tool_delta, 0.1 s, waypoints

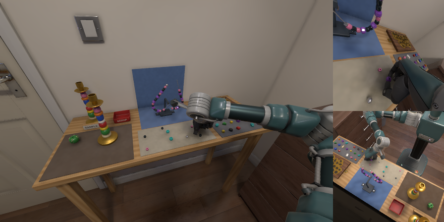R 150 396 423, 1 100 -1, 56 0 83, 5, tips 17 32 106, 18 60 108, 7 43 70, -10 40 63, -21 40 56. Base. Head -18 33. Camera 401, 0 55 83, 100 0 0

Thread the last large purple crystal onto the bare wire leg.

R500500486500500501497t500503499i500497499m500500498r500500499l500500500 B499500500
